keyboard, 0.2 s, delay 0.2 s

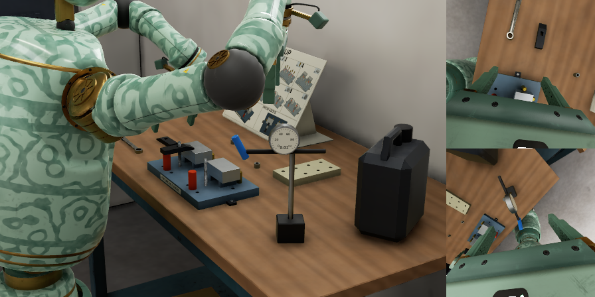R 88 383 1332, -1 100 0, -14 0 -99, 110. L -130 607 1792, -21 91 37, 86 0 50, 91. Base. Camera 716, 0 35 94, 100 1 0

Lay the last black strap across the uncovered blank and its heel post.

L> a9 f12 w39 k6 l4 x37
